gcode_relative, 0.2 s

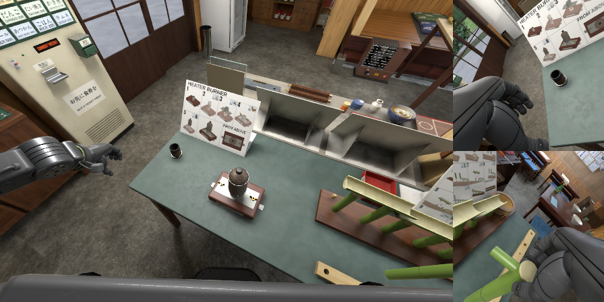R 170 -542 302, 0 0 -100, -39 -92 0, 19, tips 13 20 104, 18 53 105, 3 51 106, -11 46 102, -24 47 92. L 423 367 291, 0 1 -100, -100 1 0, 44, tips 12 -11 104, 18 -68 105, 3 -68 106, -11 -68 103, -23 -70 91. Base. Camera 126 2 768, 61 2 -80, 3 -100 0

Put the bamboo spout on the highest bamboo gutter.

T1 G91 G1 X1.4 Y0.1 Z32.7 A0.0 B0.0 C8.1 S4.4
T2 G91 G1 X0.0 Y0.0 Z0.0 A0.0 B0.0 C0.0 S43.9
